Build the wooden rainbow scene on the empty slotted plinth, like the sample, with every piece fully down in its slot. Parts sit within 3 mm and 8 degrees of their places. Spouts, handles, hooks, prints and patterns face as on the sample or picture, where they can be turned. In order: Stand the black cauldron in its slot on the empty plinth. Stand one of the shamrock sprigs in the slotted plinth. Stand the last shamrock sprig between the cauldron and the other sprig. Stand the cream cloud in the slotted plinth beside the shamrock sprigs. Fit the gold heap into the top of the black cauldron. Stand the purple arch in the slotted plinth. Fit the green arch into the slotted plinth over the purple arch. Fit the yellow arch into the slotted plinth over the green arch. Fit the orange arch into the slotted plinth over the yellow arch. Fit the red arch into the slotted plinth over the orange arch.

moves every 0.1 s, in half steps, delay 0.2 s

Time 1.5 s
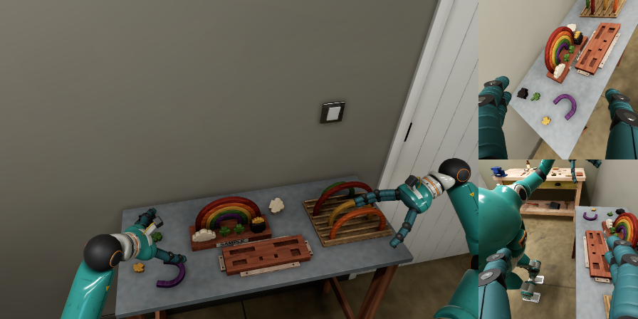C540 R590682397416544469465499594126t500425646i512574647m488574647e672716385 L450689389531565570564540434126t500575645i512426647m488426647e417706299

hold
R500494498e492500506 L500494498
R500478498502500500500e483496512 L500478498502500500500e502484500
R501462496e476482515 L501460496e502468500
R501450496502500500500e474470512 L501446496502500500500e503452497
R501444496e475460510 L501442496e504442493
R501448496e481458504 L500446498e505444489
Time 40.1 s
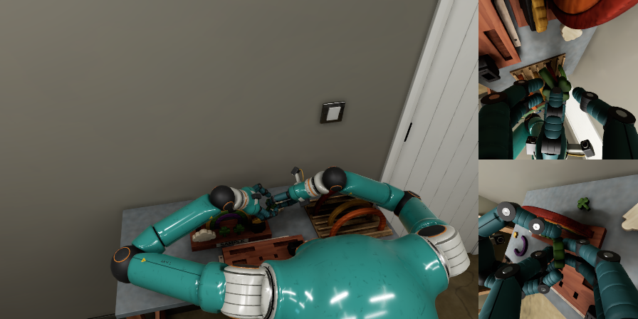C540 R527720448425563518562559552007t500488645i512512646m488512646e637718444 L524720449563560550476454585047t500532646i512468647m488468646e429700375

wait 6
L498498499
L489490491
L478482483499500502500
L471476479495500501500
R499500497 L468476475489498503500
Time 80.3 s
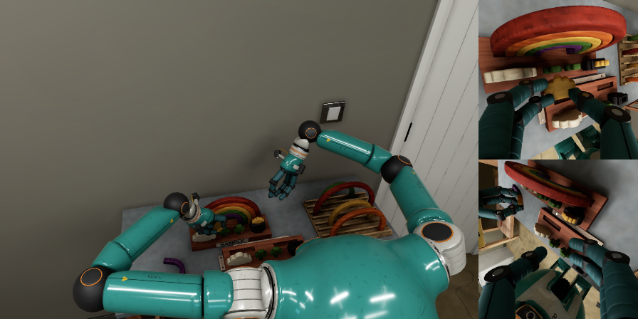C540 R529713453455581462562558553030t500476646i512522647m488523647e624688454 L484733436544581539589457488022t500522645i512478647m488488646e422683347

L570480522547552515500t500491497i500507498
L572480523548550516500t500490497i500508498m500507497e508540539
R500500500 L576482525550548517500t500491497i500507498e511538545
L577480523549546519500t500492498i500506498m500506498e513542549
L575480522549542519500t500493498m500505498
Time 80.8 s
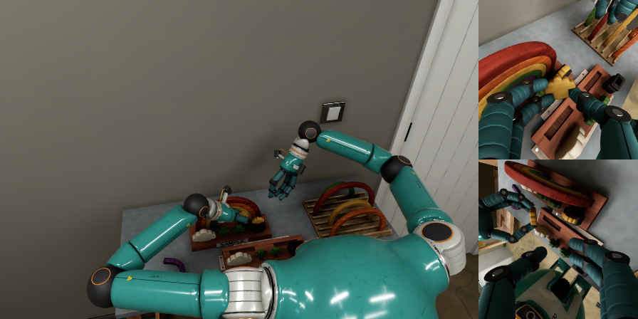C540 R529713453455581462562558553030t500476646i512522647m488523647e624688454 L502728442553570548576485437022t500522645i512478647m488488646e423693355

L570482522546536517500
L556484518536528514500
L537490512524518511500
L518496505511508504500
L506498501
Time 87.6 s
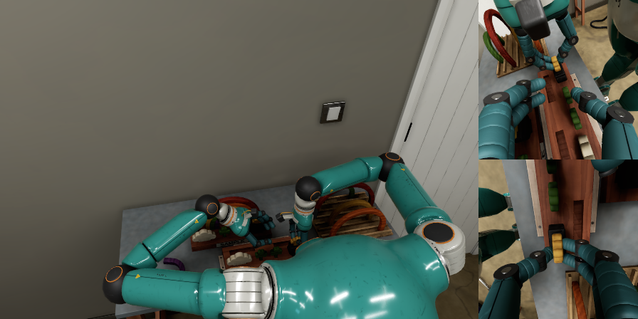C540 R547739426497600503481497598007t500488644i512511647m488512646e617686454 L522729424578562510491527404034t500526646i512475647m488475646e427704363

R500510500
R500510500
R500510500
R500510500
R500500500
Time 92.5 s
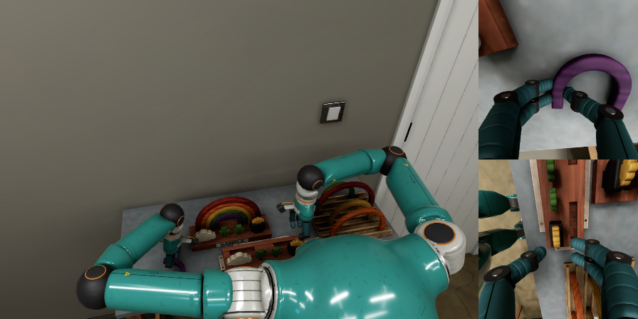C540 R547728426496600503483496598033t500475646i512525647m488525647e617679454 L442758419487599505492503400012t500514645i512486646m488485646e422684349

R505478528499540530500 L547448511510486487500
R504474530496546535500 L573448514514482480500
R504474530494548535500 L591448517517478475500
R504476530489548535500 L597450520518476473500
R504476530486546536500 L597452523516476472500
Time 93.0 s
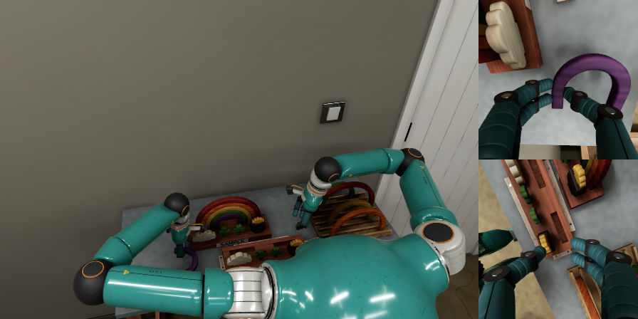C540 R547721434470595507523500597033t500475646i512525647m488525647e634682453 L457743423499599514507514401012t500514645i512486646m488485646e422678349

R504476530485544538500 L598456526515476469500
R504478530483544538500 L598458530514474467500
R504478530479542537500 L597462539514474464500
R501476531477540537500 L596468545512476463500
R501476531475536536500 L592474552511478465500
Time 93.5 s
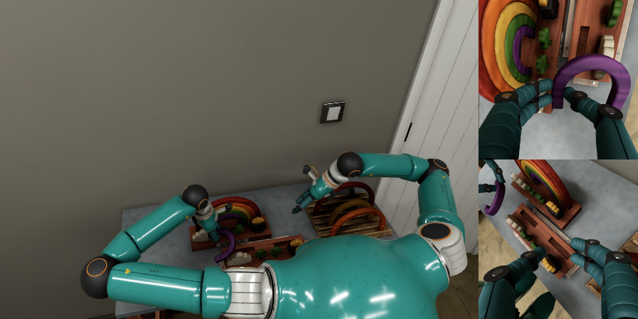C540 R548714442443581511556529578033t500475646i512525647m488525647e652689447 L485731431522593531535522409012t500514645i512486646m488485646e423686357

R502478529477532533500 L591478559509478464500
R503482523483524525500 L589482562507478463500
R501488514487514518500 L588484564506480465500
R501494507492506509500 L581486560504484468500
L573488553504486472500
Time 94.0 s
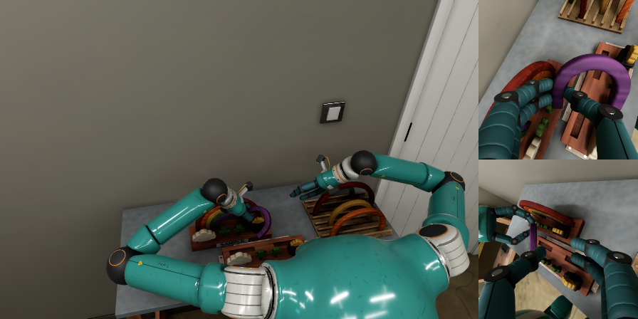C540 R548709449427567514562556555033t500475646i512525647m488525647e660695442 L508725446542580543557514419012t500514645i512486646m488485646e428698372

L554490542505490480500
L537494528502494488500
L518496513501498494500
L505500503
L500502500501500498500
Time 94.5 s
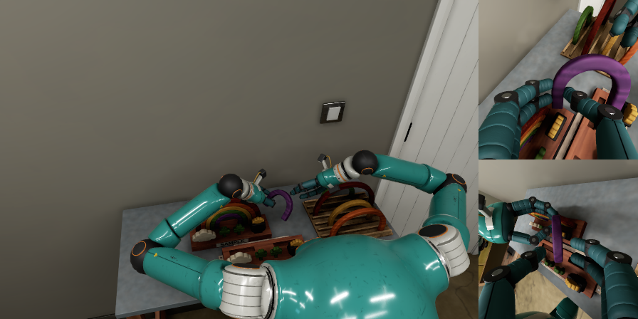C540 R548708449425565514561559552033t500475646i512525647m488525647e662696441 L524722458552570549566504425012t500514645i512486646m488485646e437708386

hold
hold
R485512505502500497500
R470524508504500493500t500505500i500495500m500496500 L498500499
R466526508t500506500i500494500m500495500
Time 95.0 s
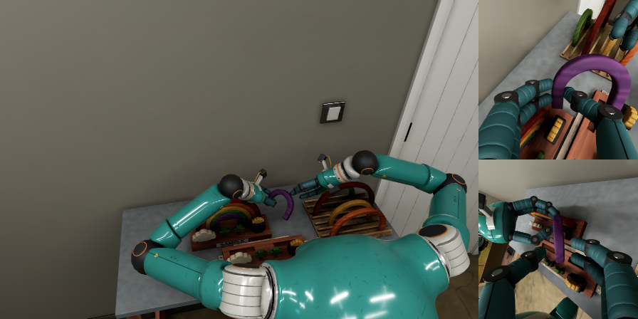C540 R547709450426566514562558553033t500475646i512525647m488525647e660696442 L524722458552569550566504425012t500514645i512486646m488485646e438709386

R471524507501500498500t500506500i500494500m500495500
R486516504t500506500i500494500m500495500
Rt500506500i500494500m500495500
R500500500t500506500i500494500m500495500
Rt500501500i500497500m500495500
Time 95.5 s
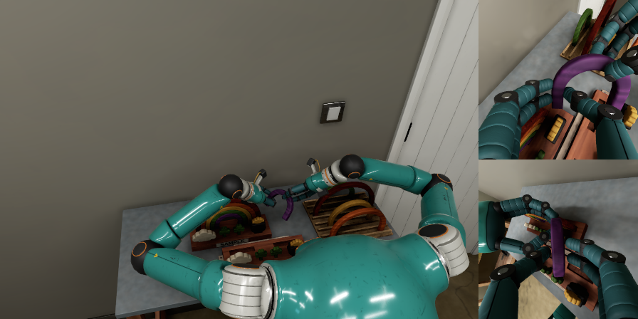C540 R541714451428567515563556553018t500482646i512517647m488519647e654699444 L524723458552569550566503425012t500514645i512486646m488485646e438709386

Ri500499499m500498500
Rt500514494i500489496m500491497
Rt500527486i500480491m500483492
Rt500534479i500473486m500476487
Rt500532480
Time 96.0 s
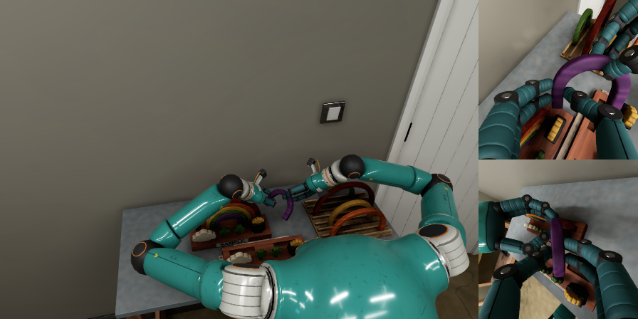C540 R541714451428567515563556553012t500486646i512515647m488515647e654699444 L524722458552569550566503425012t500514645i512486646m488485646e438709386

Rm500476488
Rt500531481i500473487 Lt500491496i500506498m500506498
Lt500497499i500502500m500502500
Lt500501500i500499500m500499500
Lt500502500i500498500m500498500
Lt500503500i500497500m500497500
Lt500504500i500496500m500495500
Lt500511500i500490500m500490500
Lt500509500m500492500
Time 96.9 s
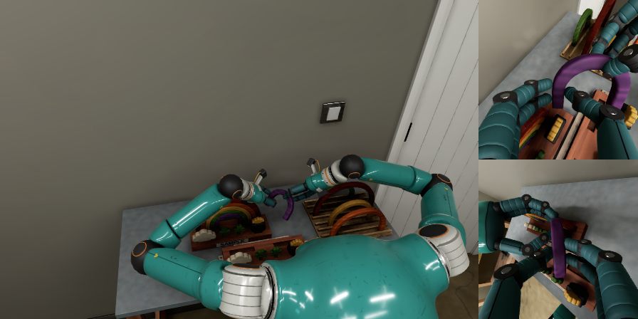C540 R541714451428567515563556553011t500487645i512515647m488515646e654699444 L524722458552569550566503425018t500518646i512483647m488483646e438709386

hold
hold
hold
hold
hold
hold
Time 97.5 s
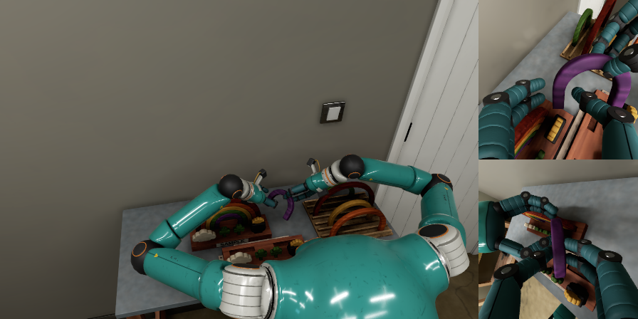C540 R541714451428567515563556554011t500487645i512515647m488515646e654699444 L524722458552569550566503425036t500527646i512474647m488474647e438709386

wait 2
L498498499
L489488491
R498500499501498498500 L479478481t500502500i500498500m500498500
R490502490507490495500 L469472473497500501500
R480506479516478493500 L460472468493500501500
R470512467523464488500 L442480465489502499500
R463516460529452485500 L423494458485502498500
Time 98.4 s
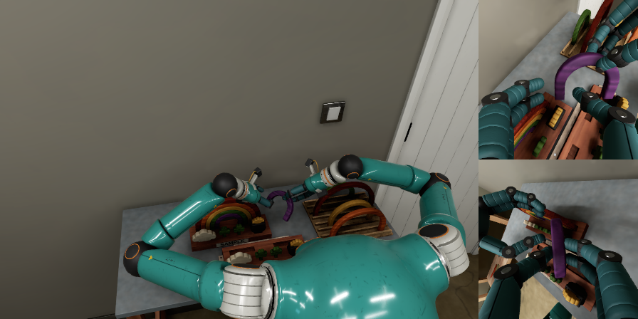C540 R539715449429569513560551562011t500487645i512515647m488515646e651698446 L517717452552570548567502425039t500529646i512472647m488472647e433704380

R457518457535444483500 L407508457482502499500
R459522458535440483500 L399520454479502500500
R464532461533438487500 L401536455478504499500
R470540467532438488500 L408550459478504499500
R475548472531438490500 L415556463479502500500
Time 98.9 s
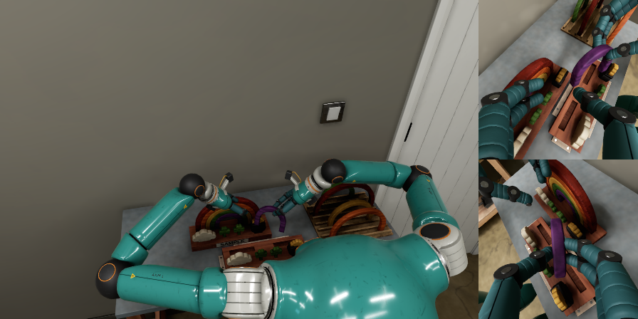C540 R529720438435576502529522593011t500487645i512515647m488515646e640695450 L495719441554576537565490425040t500529646i512472647m488472647e425697362

R480548479525444493500 L426554469483502502500
R488546489516462496500 L445544476486502501500
R496538495510480499500 L463530484490500501500
R499522497 L482514492
R501508498
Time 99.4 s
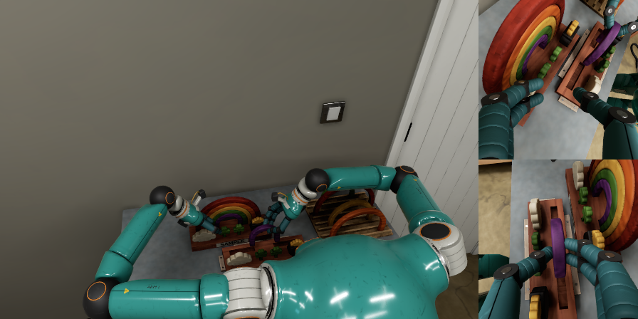C540 R524734433442581491483499598011t500487645i512515647m488515646e630698452 L475733432555581522564477426040t500529646i512472647m488472647e423695347

Rt500530482
hold
hold
R502502501502500501500
R503506499504502505500
R504508498506504506500
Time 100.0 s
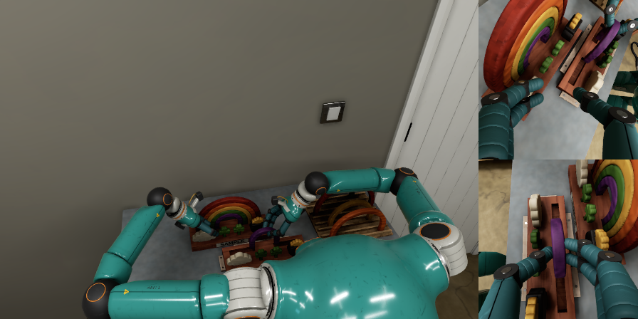C540 R524735432442581491482498598011t500487645i512515647m488515646e631699451 L474733431554581522564477427040t500529646i512472647m488472647e423695347

R503508499504502505500
R500508500
R500510500
R500510500
R500510500
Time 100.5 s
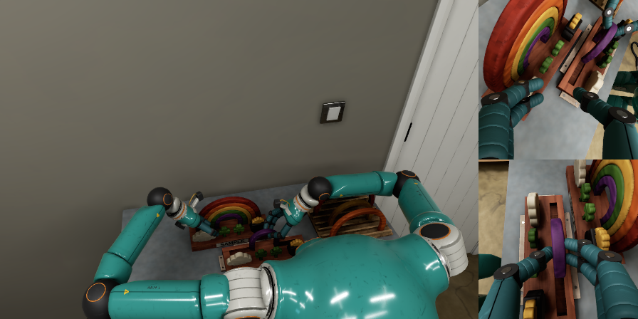C540 R525737432439579494484494598011t500487645i512515647m488515646e633702450 L474733431554581522564477427040t500529646i512472647m488472647e423695347

R500510500
R500510500
R500510500
R500510500
R500510500
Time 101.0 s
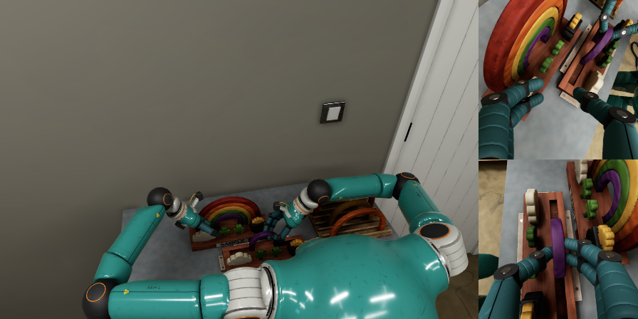C540 R525740432439579494484494598011t500487645i512515647m488515646e633703450 L474733431554581522564477427040t500529646i512472647m488472647e423695347

R500510500
R500508500500502500500
R500500500500500500500i500472486m500475487
hold
hold
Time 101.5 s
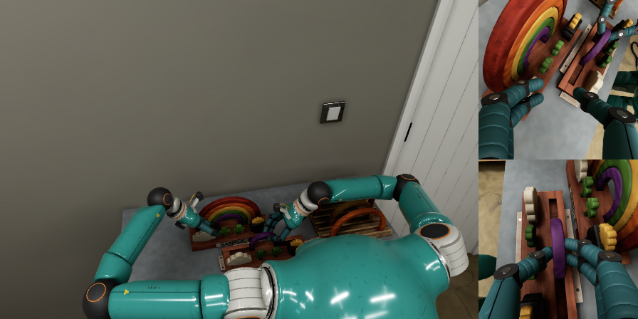C540 R525741432439579495484494599011t500487645i512515647m488515646e633704450 L474733431554581522564477427040t500529646i512472647m488472647e423695347

hold
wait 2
R500500500500502500500t500520490i500481492m500483493
Rt500505498i500495499m500496499
Rt500499500i500501500m500501500
Rt500498500i500502500m500502500
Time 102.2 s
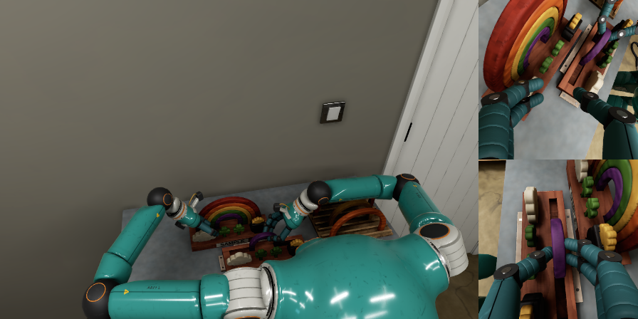C540 R525741432439579495484494599011t500486645i512515647m488515646e633704450 L474733431554581522564477427040t500529646i512472647m488472647e423695347

Rt500497500i500503500m500503500
Rt500495500i500505500m500505500
Rt500491500i500508499m500509500
Rm500506500
Ri500504500
hold
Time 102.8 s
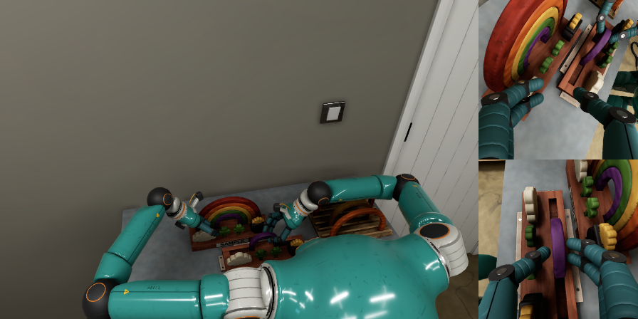C540 R525741432439579495484494599028t500478645i512522647m488523646e633704450 L474733431554581522564477427040t500529646i512472647m488472647e423695347

hold
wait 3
R502496501
R506480501
R517466507t500501500i500499500
R532460521498498499500t500505499i500495499m500496499
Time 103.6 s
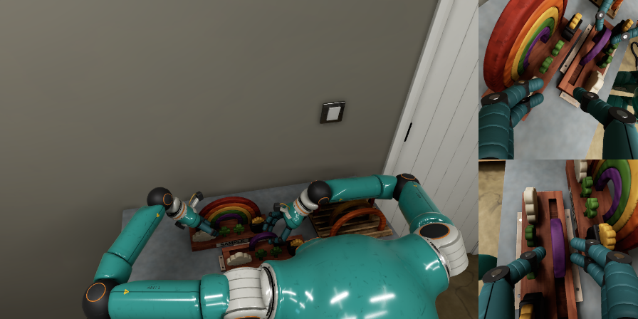C540 R525739432439579495484494599033t500475645i512525647m488524646e633703450 L474733431554581522564477427040t500529646i512472647m488472647e423695347

R548462537495496497500t500501500i500498500m500499500
R564468557492494498500t500506499i500495499m500495499
R575472570492494498500t500499500i500501500m500500501
R578474574492494498500i500501500
R578474574492494498500t500497501
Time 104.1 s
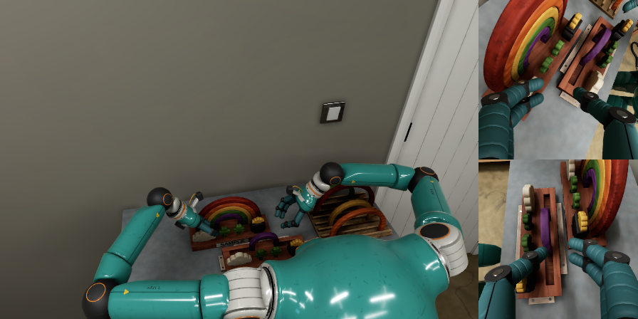C540 R537730442440579490481498598025t500479645i512521646m488521646e644696449 L474733431554581522564477427040t500529646i512472647m488472647e423695347

R579474575492494498500
R578474574492494498500
R577472576492494498500
R578472577493494496500
R578476574493494496500
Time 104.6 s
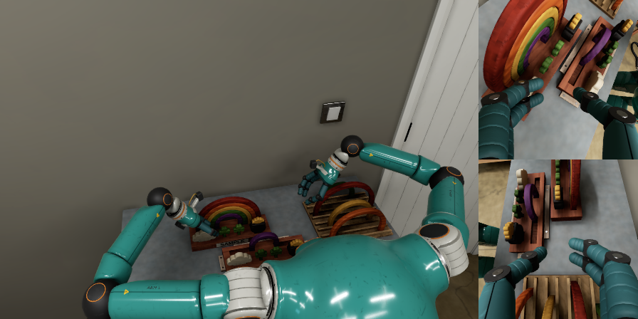C540 R561722465442579481476506597029t500476646i512522646m488523647e660690443 L474733431554581522564477427040t500529646i512472647m488472647e423695347

R579478572492494498500
R582484570492494498500
R587494566493494496500
R590512556493494496500
R592526545493494496500
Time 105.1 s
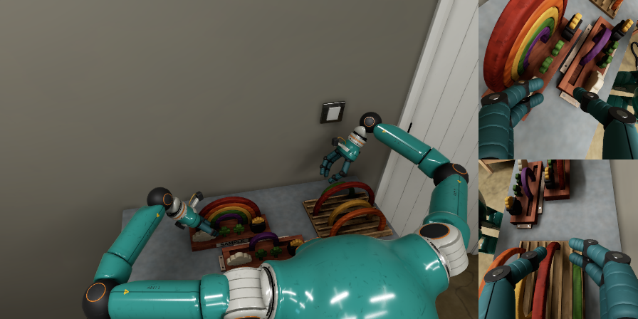C540 R584717485446579472471514595029t500476646i512522646m488523647e660687443 L474733431554581522564477427040t500529646i512472647m488472647e423695347

R585538532493494496500
R573540521495496497500
R553534512
R534522508499498497500
R516510504
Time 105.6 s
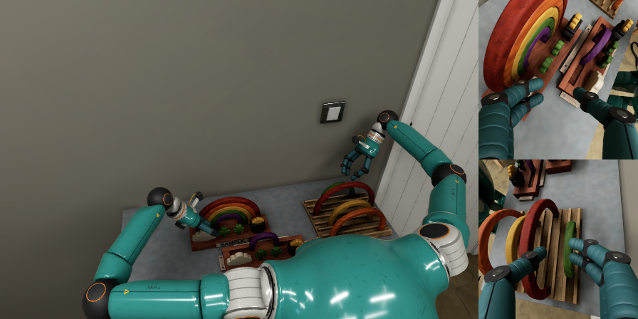C540 R605726493448578465467519592029t500476646i512522646m488523647e660689443 L474733431554581522564477427040t500529646i512472647m488472647e423695347

hold
hold
R491514504502500501500
R483530506
R481538505502500501500
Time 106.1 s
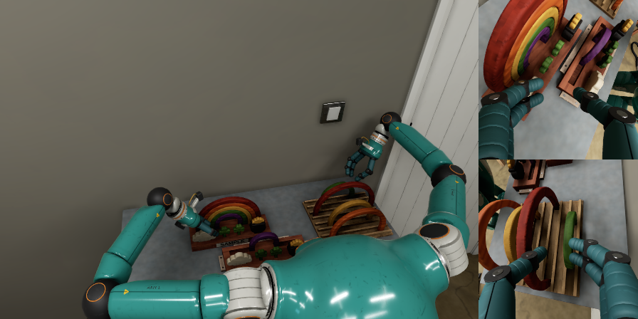C540 R607727493449579465466519592029t500476646i512522646m488523647e659689443 L474733431554581522564477427040t500529646i512472647m488472647e423695347

R482536504t500504500i500496500m500495500
R486534501502500501500t500505500m500494500
R489528499t500505500i500495500m500494500
R494516499t500505500i500495500m500494500
Rt500505500i500495500m500494500
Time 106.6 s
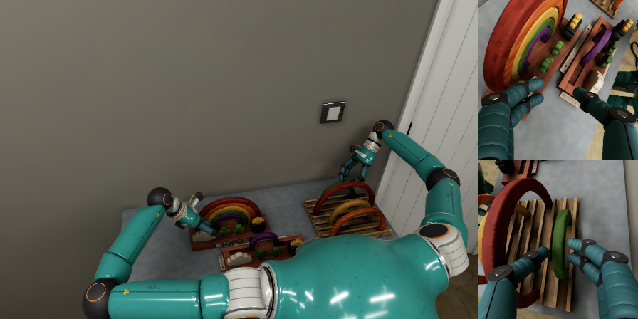C540 R602737494448579466466518592021t500480646i512519646m488518647e657694444 L474733431554581522564477427040t500529646i512472647m488472647e423695347

R500500500t500505500i500495500m500494499
Rt500501499i500499500m500498499
Rt500513494i500491496m500489495
Rt500525487i500482492m500480491
Rt500533481i500476488m500474487
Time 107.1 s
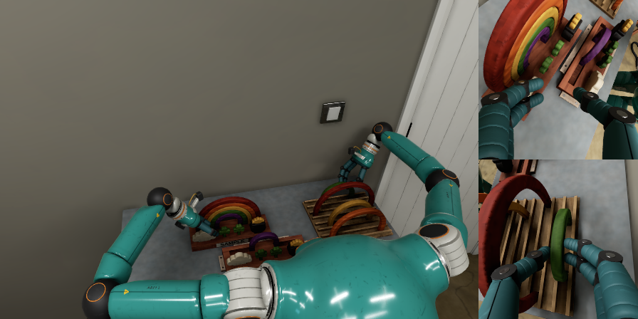C540 R602738494448579466466518592014t500483645i512515646m488514647e657694444 L474733431554581522564477427040t500529646i512472647m488472647e423695347

hold
R500496500t500531482
R501478498t500530482m500474487
R501458498500500500500
R498438499
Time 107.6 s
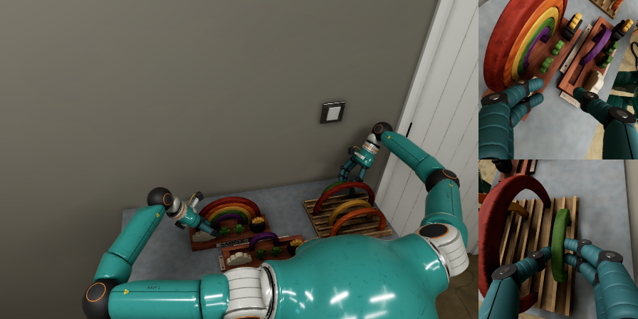C540 R602736494448579466466517593012t500485645i512514646m488514646e657694444 L474733431554581522564477427040t500529646i512472647m488472647e423695347

R497426498500500500500e501460505
R497408498
R496394495t500528484i500475487
R489384491502502501500
R480386486
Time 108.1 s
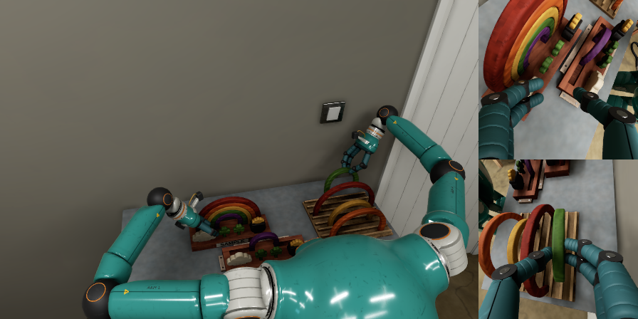C540 R601714494448579467467517593011t500486644i512515646m488514647e658683445 L474733431554581522564477427040t500529646i512472647m488472647e423695347

R461398471
R441418455500500500500
R424446439502502501500
R413470430e505490496
R410490428502502501500
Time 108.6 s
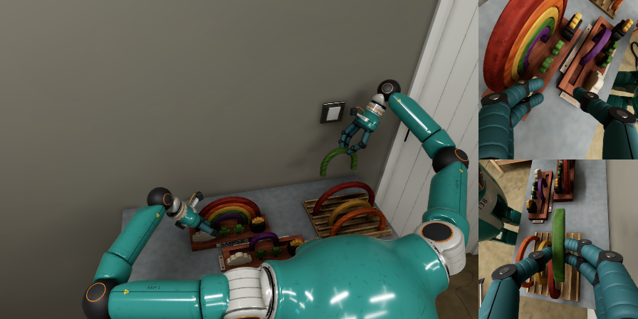C540 R588689483448579469468515593011t500486644i512515646m488514647e657673445 L474733431554581522564477427040t500529646i512472647m488472647e423695347

R406502426
R406514426501502503500
R405522428501502503500
R410532428502502501500
R413544430
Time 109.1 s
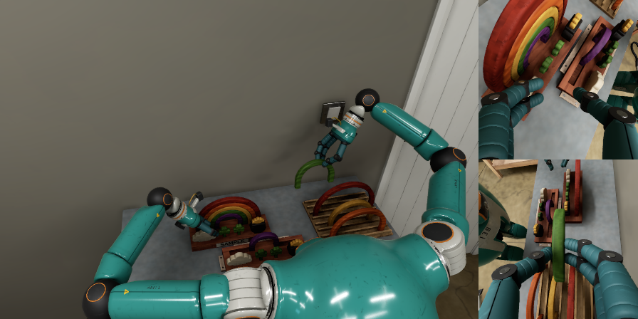C540 R563690463447579471469514594011t500486644i512515646m488514647e653674446 L474733431554581522564477427040t500529646i512472647m488472647e423695347

R418554435501502503500e466518515
R420562438501502503500
R423564438502502501500
R423566438
R427564442502502501500
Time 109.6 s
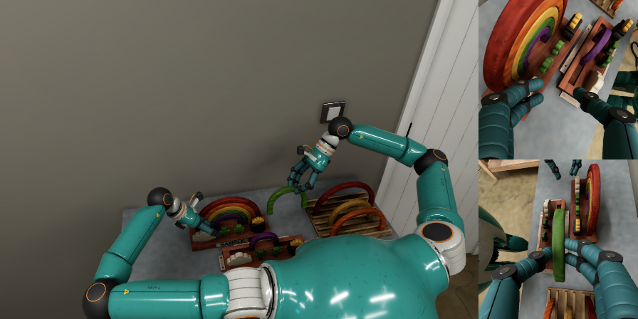C540 R540705445446580472471513595011t500486644i512515646m488514647e642680451 L474733431554581522564477427040t500529646i512472647m488472647e423695347

R437558448
R460550466t500527485i500474487m500473486
R483542486
R497524498
hold
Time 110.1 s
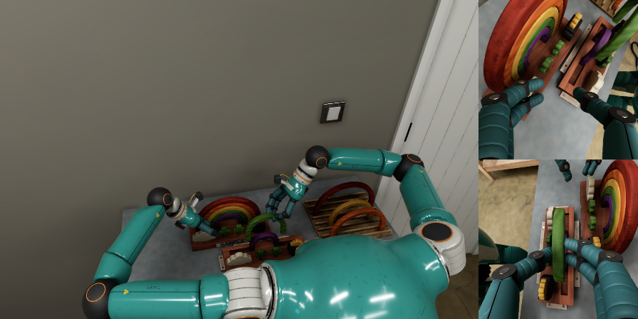C540 R526720433446580473472513595011t500486644i512515646m488514647e631687453 L474733431554581522564477427040t500529646i512472647m488472647e423695347

R500500500502500501500
hold
hold
R500506500504502500500
R501512498510502499500
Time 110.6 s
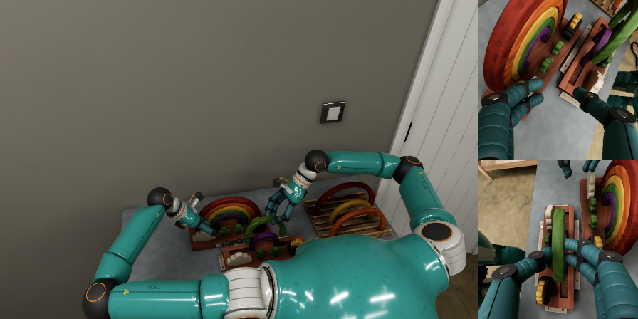C540 R526721433445579474472512595011t500486644i512515646m488514647e632688453 L474733431554581522564477427040t500529646i512472647m488472647e423695347

R500518496512502500500
R499522497509502500500
R500526500
R500528500
R500528500
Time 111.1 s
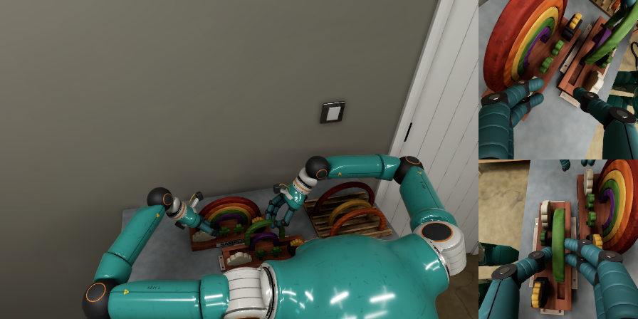C540 R526726433445581481473505596011t500486644i512515646m488514647e632689453 L474733431554581522564477427040t500529646i512472647m488472647e423695347

R500524500
R500514500
hold
hold
hold
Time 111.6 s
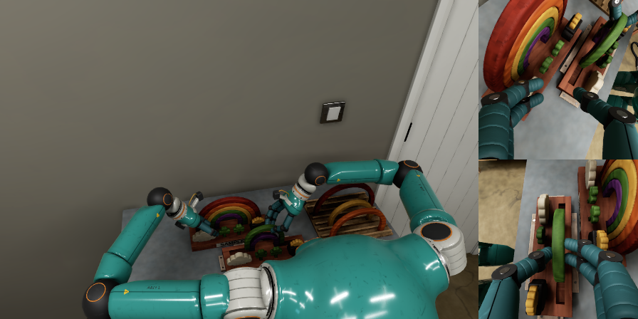C540 R526731433445581481473505596011t500486644i512515646m488514647e632692452 L474733431554581522564477427040t500529646i512472647m488472647e423695347

R501502498e502492501
R501504498t500527486i500474486m500472485
R502504501
R502506501
R500510500
R500510500
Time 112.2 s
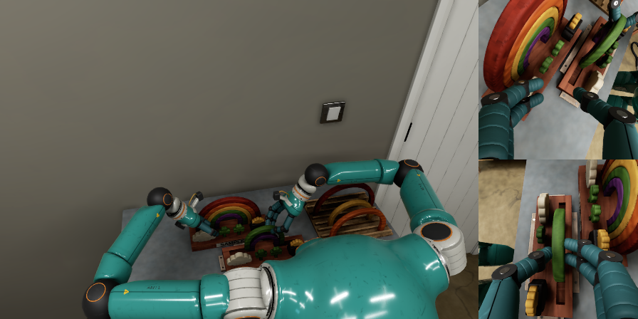C540 R526732433445581481473505596011t500486644i512514646m488514647e632691453 L474733431554581522564477427040t500529646i512472647m488472647e423695347

R500510500
R500510500
R500510500
R500510500
R500510500
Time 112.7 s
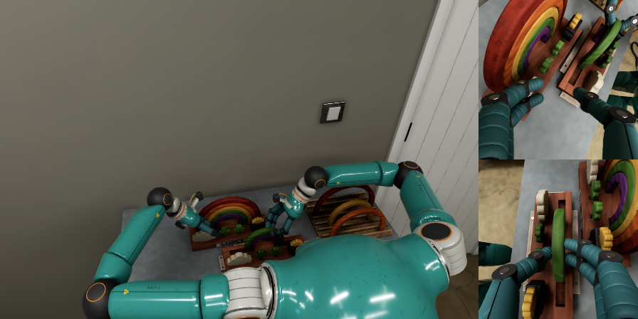C540 R526735433445581481473505596011t500486644i512514646m488514647e633693452 L474733431554581522564477427040t500529646i512472647m488472647e423695347

R500510500
R500508500
hold
R500500500
hold
hold
